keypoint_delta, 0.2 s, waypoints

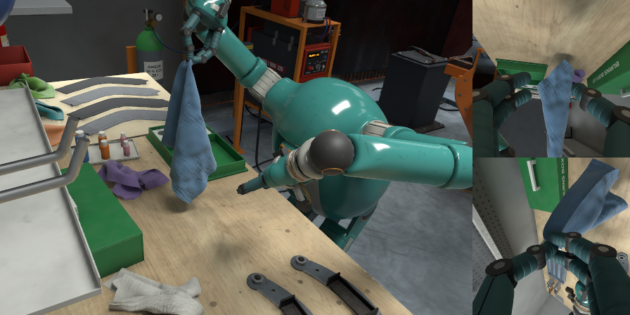R -82 262 872, -34 76 -55, 67 61 42, 0, tips 0 -2 142, 12 5 145, -12 3 144. L 75 470 690, -44 69 57, -78 1 -62, 47, tips 0 33 146, 12 -31 147, -12 -31 147. Base. Camera 654, 4 51 86, 100 -7 0

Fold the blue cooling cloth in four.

R513485499493487489492489487t500523483i500479488m500480489 L512500495488484508496485513t500501500i500499500m500498500
